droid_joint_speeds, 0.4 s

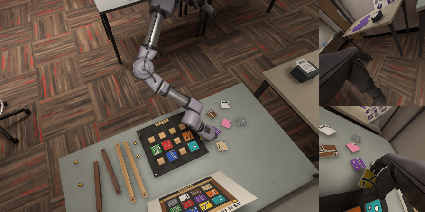R joints -24 60 83 75 -28 -18, 353 -617 71, -1 0 -100, 100 5 -1, 47, tips 15 15 124, 23 77 125, 5 77 125, -12 42 56, -28 39 51. L joints -50 21 135 1 -47 20, 230 320 121, 0 0 -100, -100 0 0, 96, tips 15 12 123, 26 -105 124, 5 -106 125, -16 -106 122, -40 -102 103. Torso joints 577. Base. Camera 230 -1007 1031, -16 47 -87, 97 25 -5

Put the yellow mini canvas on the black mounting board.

[-0.30, -0.06, -0.08, -1.76, 0.15, 2.57, 0.66, 0.000, 0.000, 0.000, 0.000, 0.000, 0.000, 0.000, 0.000, 0.000, 0.000, 0.000, 0.000, 0.000, 0.000, 0.000, 0.00, 0.00, 0.00, 0.00, 0.00, 0.00, 0.00, 0.000, 0.000, 0.000, 0.000, 0.000, 0.000, 0.000, 0.000, 0.000, 0.000, 0.000, 0.000, 0.000, 0.000, 0.000, 0.000, 0.000, 0.000, 0.000]
